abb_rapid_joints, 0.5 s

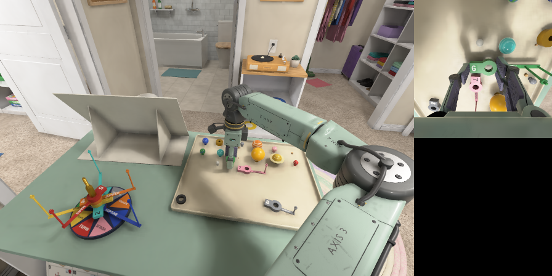R joints 61 102 -90 93 -78 89 -45, 751 -131 40, 0 0 -100, 97 -24 0, 53. Torso joints 539. Base. Camera 242 -6 532, 79 -6 -61, -7 -100 0
MoveAbsJ [61.2,102.4,-90.3,92.9,-77.6,88.9,-44.5], vmax, fine, tool0;
g_MoveTo 52.8;
Set_torso [538.6];
Set_base [0.0,0.0,0.0];

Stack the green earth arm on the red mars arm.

MoveAbsJ [62.7,107.8,-84.2,104.2,-71.3,91.0,-33.8], vmax, fine, tool0;
g_MoveTo 47.4;
Set_base [-0.1,-0.2,0.0];
